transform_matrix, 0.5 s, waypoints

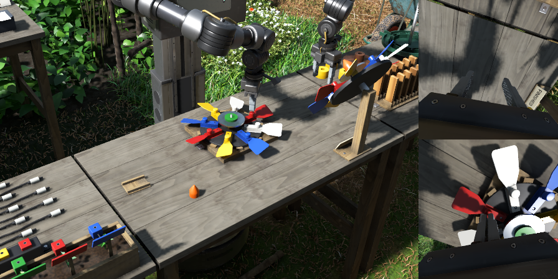R 328 96 89, 0 0 -100, 73 -68 0, 2. L 350 400 145, 1 0 -100, 99 15 1, 64. Base. Camera 1664 -814 1119, -71 38 -59, 48 88 0
right matrix: 0.685 0.729 -0.002 0.328 0.729 -0.685 0.000 0.096 -0.001 -0.001 -1.000 0.089; gripper: 0.002
left matrix: -0.154 0.988 0.006 0.350 0.988 0.154 0.001 0.400 0.000 0.006 -1.000 0.145; gripper: 0.064
base: 0.000 0.000 0.000

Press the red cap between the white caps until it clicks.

right matrix: 0.685 0.729 -0.002 0.328 0.729 -0.685 0.000 0.097 -0.002 -0.001 -1.000 0.083; gripper: 0.000
